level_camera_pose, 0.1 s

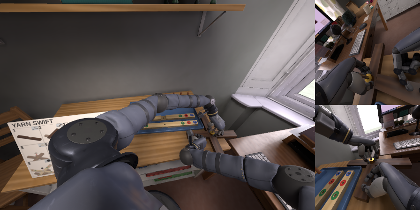R 240 604 354, -1 60 80, 100 -2 2, 1, tips 19 34 124, 17 56 124, 6 44 73, -10 41 65, -21 39 58. L 355 597 369, 1 100 0, -68 0 73, 20, tips 17 -29 124, 24 -63 125, 6 -64 124, -10 -43 56, -22 -42 51. Base. Head 46 44. Camera 637, 0 69 72, 100 0 0
R560651338499560580600498502001t500500500i500500500m500500500r500500500l500500500 L589649342501600500432500573020t500500500i500500500m500500500r500500500l500500500 B500500500 E500500

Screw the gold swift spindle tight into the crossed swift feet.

R560654338498562579600500503006t497498501i498505501l501500500 L590650343500600499430500572006t500497499i500502499m500500499l501501500
